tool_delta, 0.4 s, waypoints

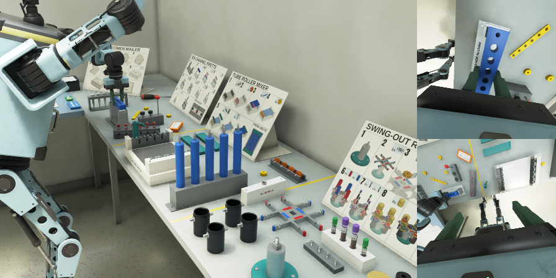R -291 204 1659, 0 100 0, 45 0 -89, 110. L -441 596 1926, -1 100 -1, 88 1 47, 32. Base. Camera 1508, 0 38 93, 100 0 0

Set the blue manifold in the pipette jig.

L501499507499500501469 B500500500
